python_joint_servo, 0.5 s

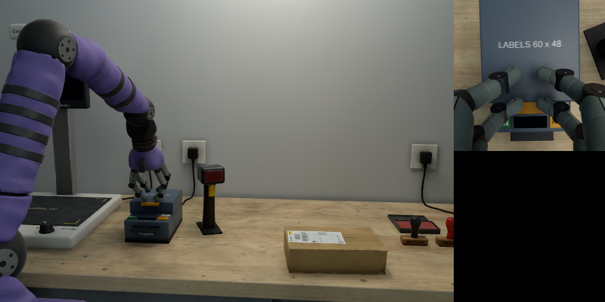R joints -53 15 20 107 3 37 69, 208 501 1020, 0 38 -92, 100 0 0, 14, tips 19 -15 147, 18 15 146, -18 15 146, -18 -15 146. Torso joints 494. Camera 528 -690 1357, -9 98 -18, 100 9 0
arm.servo_j([-0.924, 0.269, 0.351, 1.864, 0.053, 0.650, 1.209])
arm.gripper.move(0.014)
arm.move_thumb(0.019, -0.015, 0.147)
arm.move_index(0.018, 0.015, 0.146)
arm.move_middle(-0.018, 0.015, 0.146)
arm.move_ring(-0.018, -0.015, 0.146)
torso.move(0.494)

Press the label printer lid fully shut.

arm.servo_j([-0.917, 0.246, 0.354, 1.842, 0.061, 0.700, 1.205])
arm.gripper.move(0.032)
arm.move_thumb(0.019, -0.026, 0.147)
arm.move_index(0.018, 0.027, 0.146)
arm.move_middle(-0.018, 0.029, 0.147)
arm.move_ring(-0.018, -0.030, 0.147)
